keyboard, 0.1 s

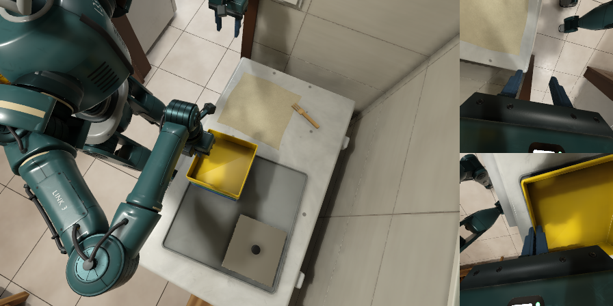R -86 634 200, 4 100 -8, 93 -7 -36, 2. L 3 580 620, 0 100 -1, -91 1 42, 55. Base. Camera 779, 2 95 30, 100 -2 0

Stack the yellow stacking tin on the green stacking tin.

R> f2 x2
